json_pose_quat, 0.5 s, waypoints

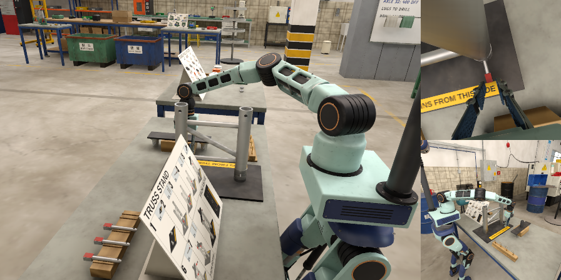R 519 -365 49, 0 15 -99, 100 -1 0, 30. Base. Camera 322 783 671, 7 -90 -42, -99 -10 4
{"arm": {"position": [0.519, -0.365, 0.049], "rotation": [0.053, -0.710, -0.700, -0.052], "gripper": 0.030}, "base": [0.000, 0.000, 0.000]}

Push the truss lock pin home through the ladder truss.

{"arm": {"position": [0.519, -0.372, 0.049], "rotation": [0.062, -0.709, -0.699, -0.063], "gripper": 0.029}}
